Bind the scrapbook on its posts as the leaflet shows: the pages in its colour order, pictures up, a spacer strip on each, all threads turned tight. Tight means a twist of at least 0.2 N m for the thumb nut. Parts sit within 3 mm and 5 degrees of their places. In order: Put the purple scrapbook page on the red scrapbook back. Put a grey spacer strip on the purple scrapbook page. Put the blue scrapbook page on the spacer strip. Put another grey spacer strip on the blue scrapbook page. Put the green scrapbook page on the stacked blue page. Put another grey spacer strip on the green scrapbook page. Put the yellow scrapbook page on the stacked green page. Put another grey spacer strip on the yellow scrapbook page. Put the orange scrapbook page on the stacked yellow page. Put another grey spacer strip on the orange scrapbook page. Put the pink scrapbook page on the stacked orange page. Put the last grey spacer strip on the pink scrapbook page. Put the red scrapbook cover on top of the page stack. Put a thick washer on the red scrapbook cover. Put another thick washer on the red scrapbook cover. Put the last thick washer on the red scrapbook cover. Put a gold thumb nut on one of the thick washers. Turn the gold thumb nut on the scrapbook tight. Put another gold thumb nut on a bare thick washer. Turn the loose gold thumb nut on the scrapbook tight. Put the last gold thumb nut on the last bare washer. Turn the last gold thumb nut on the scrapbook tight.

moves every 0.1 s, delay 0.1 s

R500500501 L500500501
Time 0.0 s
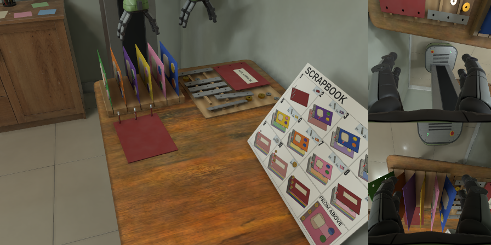C537 R451620552500600500589500545126t518426647i518574647m482574647r482426647e402585605 L511620589500600500411500455126t518574647i518426647m482426647r482574647e485583657

R500497501 L500497501
R499490501e500490500 L499490501e500490500
R499483500e500483500 L499483500e500483500
R499480500e500481500 L499480500e500481500
R500485501e500485500 L500485501e500485500
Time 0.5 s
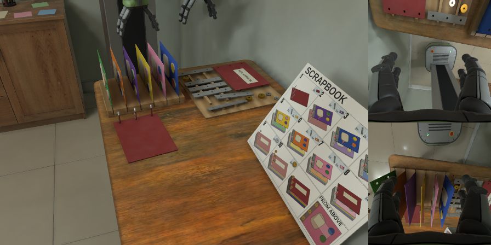C537 R451615552500600500589500545126t518426647i518574647m482574647r482426647e402581605 L511615589500600500411500455126t518574647i518426647m482426647r482574647e485579657

R500492501 L500492501
hold
hold
hold
hold
B503499505
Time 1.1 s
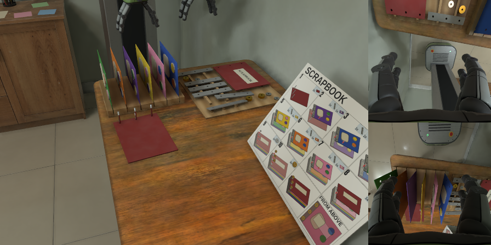C537 R451612552500600500589500545126t518426647i518574647m482574647r482426647e402577605 L511612589500600500411500455126t518574647i518426647m482426647r482574647e485575657

B513497519
B526494537
B537493551
B540492555
B535493548
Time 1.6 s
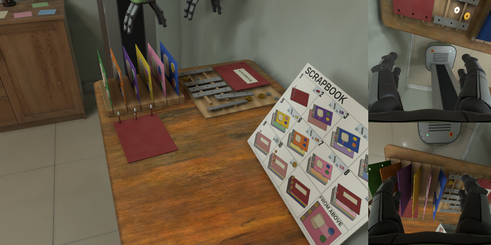C537 R462611547500600500585500553126t518426647i518574647m482574647r482426647e409577593 L518611589501600499415500447126t518574647i518426647m482426647r482574647e487575652

B524495533
B510498515
hold
hold
hold
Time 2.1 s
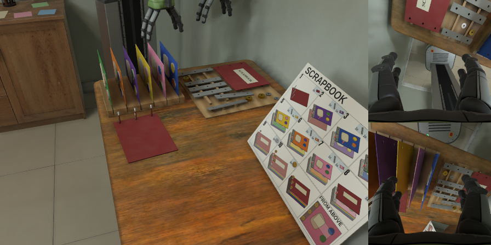C537 R476612538500600501579500562126t518426647i518574647m482574647r482426647e417577581 L528612585500600500421500439126t518574647i518426647m482426647r482574647e489575648

hold
hold
hold
hold
R498499503
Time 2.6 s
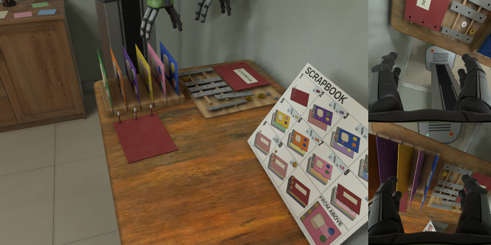C537 R476612538500600500579500561126t518426647i518574647m482574647r482426647e417577580 L528612585500600500421500439126t518574647i518426647m482426647r482574647e489575647

hold
hold
hold
hold
hold
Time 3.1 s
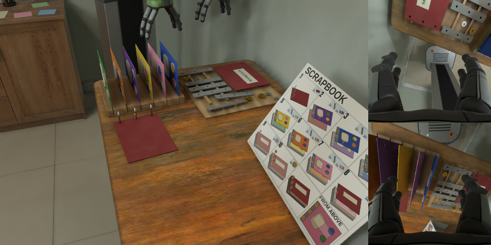C537 R475612539500600500579500561126t518426647i518574647m482574647r482426647e417577580 L527612586500600500421500439126t518574647i518426647m482426647r482574647e489575648

hold
hold
hold
hold
hold
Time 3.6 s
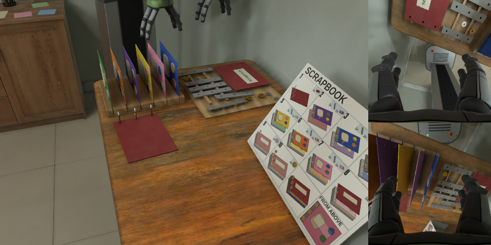C537 R475612538500600500579500561126t518426647i518574647m482574647r482426647e417577580 L528612586500600500421500439126t518574647i518426647m482426647r482574647e489575648

R499499498 Lt500499500i500501500m500501500r500499500
R497498490 L499500497500504500500t500494500i500506500m500506500r500494500
R494497479500501500500 L498500493500508500500t500488500i500512500m500512500r500488500
R490496466500502500500 L498500488500512500500t500489500i500512500m500512500r500488500
R487495455500503500500 L498500484500516500500t500491500i500511500m500511500r500489500
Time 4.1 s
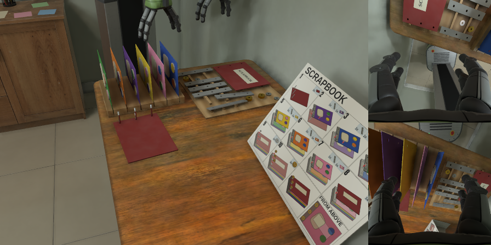C537 R474611532500600501579500561126t518426647i518574647m482574647r482426647e418576579 L527612584500600500417500445115t518565647i518435647m482435647r482565647e490575646

R486494449499503500500 L498500482500518500500t500494500i500511500m500511500r500489500e508505486
R485493446499502500500 L497500482500519500500t500495500i500511500m500511500r500489500e508506485
R485493446499502500500 L497500482499519500500t500495500i500511500m500511500r500489500
R485492446499503500500 L497499482499519500500t500493500i500511500m500511500r500489500
R484493446498503500500 L496500482500519500500t500492500i500511500m500511500r500489500
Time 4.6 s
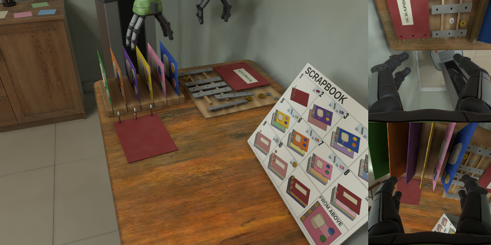C537 R467608505500600502582499557126t518426647i518574647m482574647r482426647e425572566 L526612574500600500403500475089t518555647i518451647m482451647r482549647e494577639

R484492447498503500500 L496500483500519500500t500492500i500511500m500511500r500489500
R484492447499503500500 L496500483499519500500t500491500i500512500m500512500r500488500
R483492447499503500500e505485461 L494500483499519500500t500491500i500512500m500512500r500488500
R479492448498503500500e501481463 L492500483499520500500t500491500i500512500m500512500r500488500
R475491450498503500500e497482465 L490499484500520500500t500490500i500513500m500513500r500487500
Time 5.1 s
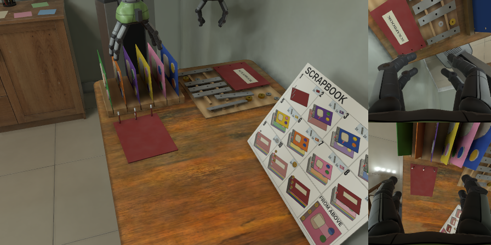C537 R458605476500600502585499553126t518426647i518574647m482574647r482426647e430566546 L524612564500600500401500511059t518542647i518467647m482467647r482533647e496578632

R470490454498504500500e494485466 L488500486500519500500t500488500i500513500m500513500r500487500
R466490458498504500500e491485467 L487500486499518500500t500488500i500506500m500506500r500494500
R461490462498504500500 L485500486499519501500t500487500i500506500m500506500r500494500
R457488465498505500500 L484500486500519501500t500487500
R454488469498505500500 L483500487500519500500t500493498i500513496m500513496r500487496e498496490
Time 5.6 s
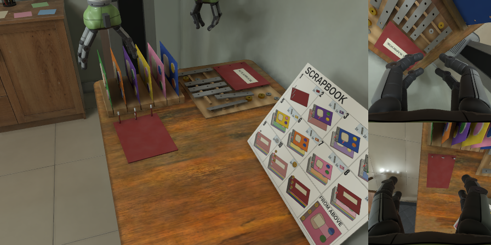C537 R439600451500600501589499546126t518426647i518574647m482574647r482426647e425555525 L517613555500600500412500548025t518522647i518481647m482481647r482519647e497578624

R453488473499505500500 L482500487499519500500t500498500i500502500m500502500r500498500e497496491
R455489477499504500500 L481500488499520500500t500498500e497497490
R460490480499504500500 L482500488499519500500e497498489
R470492485e487494485 L482500487500519501500e497497489
R480493490499502501500 L483500487500519501500i500499500m500499500r500501500e497497488
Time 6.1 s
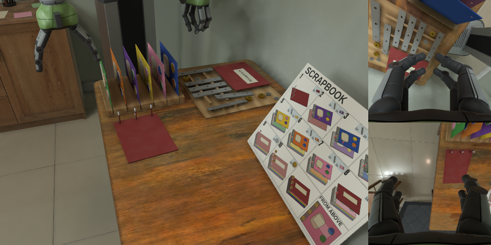C537 R418595439501600501592499539126t518426647i518574647m482574647r482426647e416548516 L508613548500600500431500573018t518518647i518484647m482484647r482516647e496577621

R490497496 L483500487499519500500e497498488
L483500488499519500500e496498488
L482501488500519501500e496496487
R501498502499500500500e501501499 L482500488500519501500e496493488
L482500487499519500500e495495487
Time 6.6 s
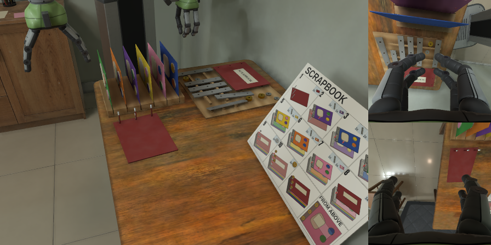C537 R415594437500600501592500538126t518426647i518574647m482574647r482426647e414547513 L499614541500600501461499592018t518517647i518483647m482483647r482517647e494575615

L481500487499520500500
L481500487499520500500
L482500487499519500500
L482500487499519501500
Re500501499 L481499487500519501500e494496485
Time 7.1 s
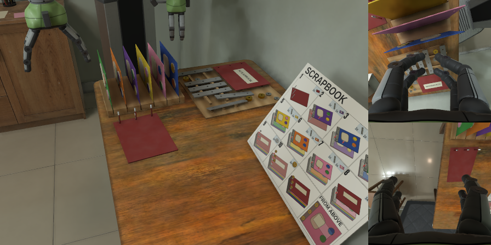C537 R415595437500600500592500538126t518426647i518574647m482574647r482426647e414547513 L489614533500600500495500600018t518517647i518483647m482483647r482517647e491574608

L480499487500519500500
L479500487499519500500
L479500487499519500500
L478499487499519501500
L478499486499519501500
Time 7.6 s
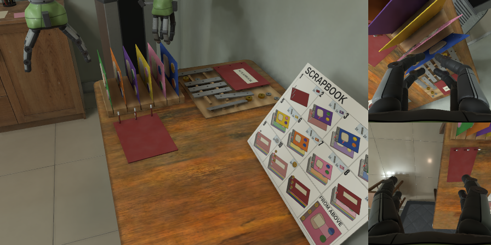C537 R415595437500600500592500538126t518426647i518574647m482574647r482426647e414548513 L478614525500600501530499595018t518517647i518483647m482483647r482517647e487572600

L477499486499519500500
L477499487499519500500
L477500487500519500500
L477500487500519500500
L477499486499520501500
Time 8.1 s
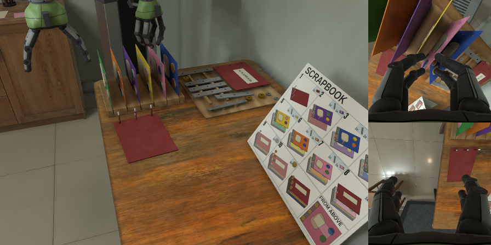C537 R415595437500600500592500538126t518426647i518574647m482574647r482426647e414548513 L466615517500600501561499579018t518517647i518483647m482483647r482517647e481570591

L477499486499519501500
L478499486499519500500
L478499487499519500500
Re500498498 L478499487499519501500e487495484
L479499488499518501500
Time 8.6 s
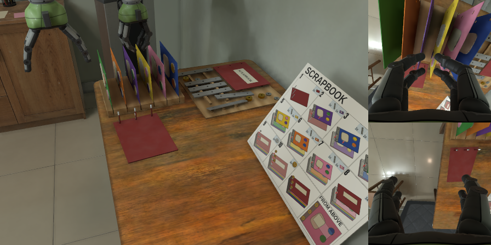C537 R415595437500600500592500538126t518426647i518574647m482574647r482426647e414548513 L454615508500600501585499553018t518517647i518483647m482483647r482517647e475567582

L481500490499515500500
L488505493499510500500
L494512498499506500500
L498509501
hold
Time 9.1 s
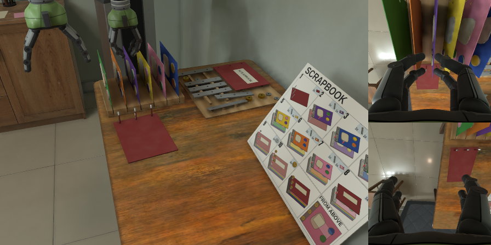C537 R415595437500600500592500538126t518426647i518574647m482574647r482426647e414547513 L447618504501600501594499534018t518517647i518483647m482483647r482517647e470565577

hold
hold
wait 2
R500498503
L501499503
R500498503
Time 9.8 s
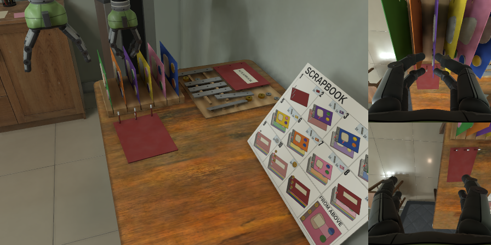C537 R415594437500600500592500538126t518426647i518574647m482574647r482426647e414547513 L447619504500600500594500534018t518517647i518483647m482483647r482517647e470565577

hold
hold
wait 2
R500499502499500501500
R498501501498501502500
R497502500497502503500
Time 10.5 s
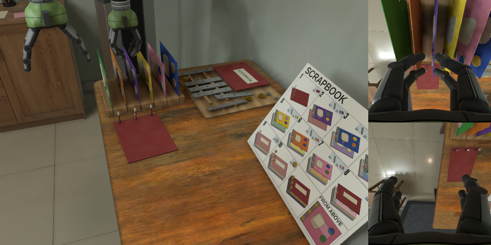C537 R414594437499600499592501538126t518426647i518574647m482574647r482426647e414548514 L447618504500600500594500534018t518517647i518483647m482483647r482517647e470566578

R495503498496502504500
R493505497495502505500
R492506497494503506500
R491505496492503508500
R490505496490503509500
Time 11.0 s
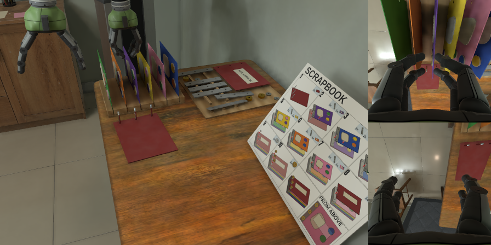C537 R411597435491599491594512533126t518426647i518574647m482574647r482426647e415553515 L447619504500600500594500534018t518517647i518483647m482483647r482517647e470566578

R489504496489504509500
R488503496487505510500
R487501497486506510500
R487499498484506511500
R487494500482506511500
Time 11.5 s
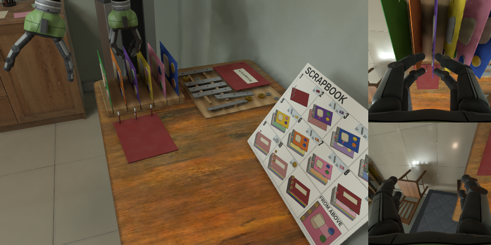C537 R404599431472592471592534520126t518426647i518574647m482574647r482426647e417564522 L447618504500600500594500534018t518517647i518483647m482483647r482517647e470565578

R487490502481505511500
R485485505479505511500
R483481508476506512500
R478477511474506515500
R473476511474504518500
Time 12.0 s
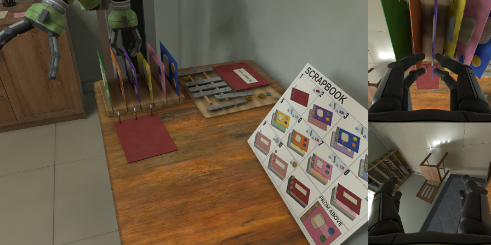C537 R395592432452567444584554493126t518426647i518574647m482574647r482426647e418579535 L447618504500600500594500534018t518517647i518483647m482483647r482517647e470565577

R469478510477502520500e495524534
R469483507481500522500e494518531
R473488504485497524500e493516528
R479494502490493526500e493516525
R485496499493490528500e493514522
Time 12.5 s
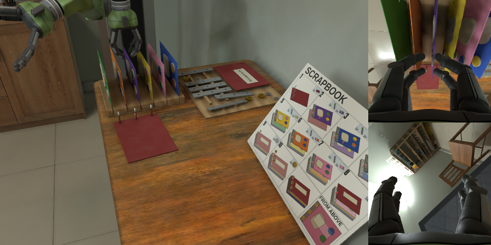C537 R380581434436523427560575471126t518426647i518574647m482574647r482426647e416591552 L447619504500600500594500534018t518517647i518483647m482483647r482517647e470565577

R493496497497487531500
R501495495502485536500
R508492494506485543500
R515489494509485550500
R522485494510486558500
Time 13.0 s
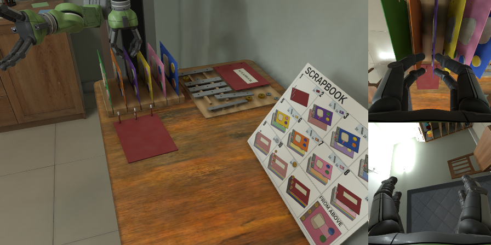C537 R380577431454488412508598482126t518426647i518574647m482574647r482426647e413597562 L447618504500600500594500534018t518517647i518483647m482483647r482517647e470565577

R526483496511489566500
R529483498509492573500
R531486499507494576500e494509497
R532492499504495577500e494503494
R534498499500494578500e493499492
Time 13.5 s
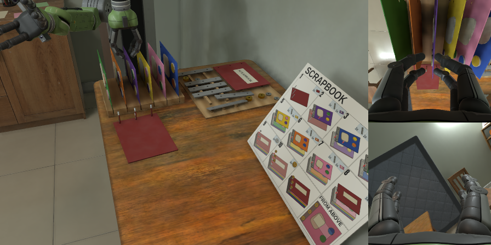C537 R396569429498472404409541490126t518426647i518574647m482574647r482426647e411600564 L447618504500600500594500534018t518517647i518483647m482483647r482517647e470565577

R534509497499492577500
R535518494498489574500
R535526491498485569500
R535532488498481564500
R533535487500477558500e492483462
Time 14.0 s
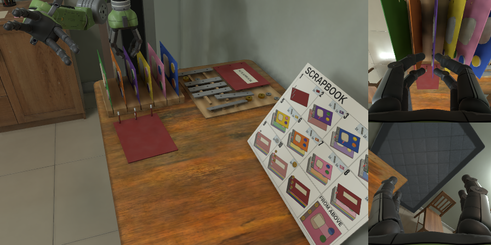C537 R416578426542496409440424475126t518426647i518574647m482574647r482426647e408599557 L447618504500600500594500534018t518517647i518483647m482483647r482517647e470565577

R531536488502475553500e494475459 Le500499499
R527533492504473548500
R521530496505472545500
R514524501506472541500
R508518505506473538500
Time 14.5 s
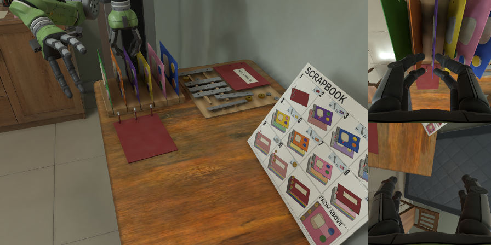C537 R431599422560552440543415469126t518426647i518574647m482574647r482426647e406585534 L447619504500600500594500534018t518517647i518483647m482483647r482517647e470565578

R502513508506473535500
R497508511507474532500
R492502513507475530500
R488497514507476527500
R487493514507478524500
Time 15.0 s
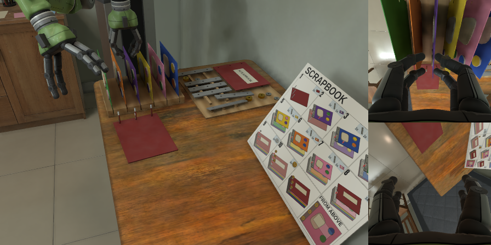C537 R429605427543585468588452492126t518426647i518574647m482574647r482426647e408574522 L447619504500600500594500534018t518517647i518483647m482483647r482517647e470565578

R485490514508479522500
R485488514508481520500
R485487513507483518500
R487487512506485515500
R488486511506487513500
